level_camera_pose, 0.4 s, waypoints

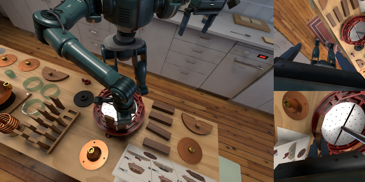R -5 502 221, 0 100 0, -17 0 99, 11. L 263 248 516, 0 100 0, -94 0 -34, 110. Base. Camera 653, 9 80 60, 99 -11 0
R499626305500600500483500599011 L566562379500600500406500466110 B500500500

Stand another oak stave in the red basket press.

R499627305500600500483500598000
